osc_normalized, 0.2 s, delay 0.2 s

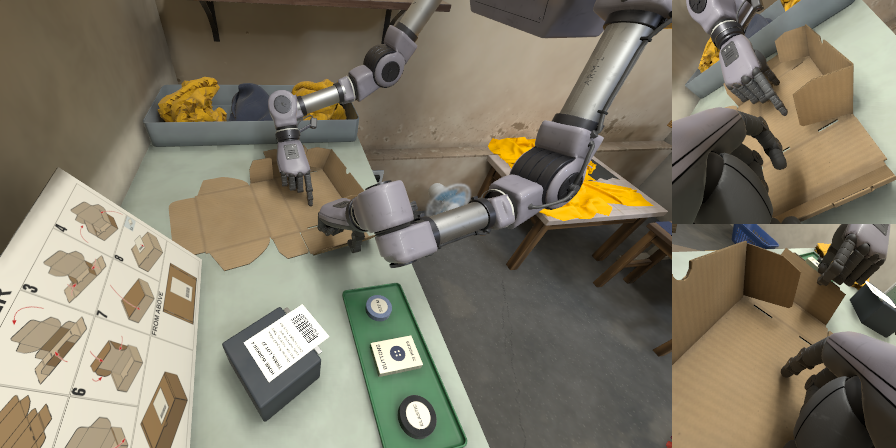R 500 -58 12, -1 1 -100, 0 100 1, 75, tips 15 -15 122, 26 105 124, 5 44 74, -11 40 66, -27 37 60. L 467 184 57, 2 -5 -100, -24 97 -5, 26, tips 17 -19 107, 24 -76 110, 5 -44 75, -11 -40 66, -27 -38 60. Base. Camera 669 618 566, -28 -66 -70, -94 33 7

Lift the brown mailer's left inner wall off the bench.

[0.000, 0.000, 0.000, 0.000, 0.000, 0.000, -0.24, 0.000, 0.000, 0.000, 0.000, 0.000, 0.000, 0.000, 0.000, 0.000, 0.000, 0.000, 0.000, 0.000, 0.000, 0.000, 0.000, 0.000, 0.000, 0.000, 0.000, 0.000, 0.47, -0.004, 0.007, 0.005, 0.000, 0.000, 0.000, 0.000, 0.000, 0.000, 0.000, 0.000, 0.000, 0.000, 0.000, 0.000, 0.000, 0.000, 0.000]
